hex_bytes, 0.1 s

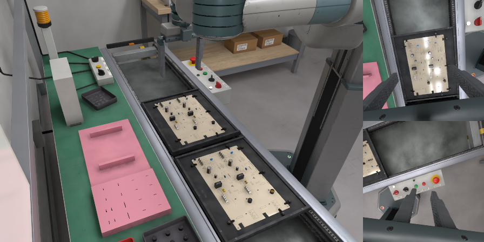R 53 376 1292, 0 100 0, 4 0 100, 36. L 2 485 917, -1 100 1, 91 1 42, 128. Base. Camera 662, 1 62 79, 100 -1 0

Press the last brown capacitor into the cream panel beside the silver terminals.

800800800800800800B7F80080080080080080000F800800800
